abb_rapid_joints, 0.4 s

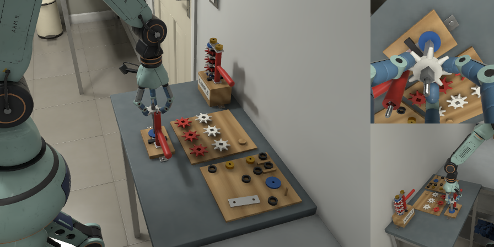R joints -11 9 126 -3 36 -10, 350 72 117, 0 0 -100, 92 40 0, 35, tips 0 -30 147, 17 12 146, -22 13 145. Torso joints 274. Base. Camera 172 -846 771, 23 76 -61, 96 -29 0
MoveAbsJ [-11.4,9.5,126.4,-2.6,36.2,-10.2], vmax, fine, tool0;
g_MoveTo 35.2;
Set_thumb [0.0,-30.4,146.5];
Set_index [17.2,11.8,146.3];
Set_middle [-22.1,12.9,145.3];
Set_torso [273.6];
Set_base [0.0,0.0,0.0];

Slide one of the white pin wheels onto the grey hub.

MoveAbsJ [-11.1,15.8,128.3,-3.3,27.9,-9.7], vmax, fine, tool0;
g_MoveTo 20.5;
Set_thumb [0.0,-27.3,145.5];
Set_index [15.2,7.9,144.3];
Set_middle [-22.1,13.0,146.3];
Set_base [-0.1,0.1,0.0];
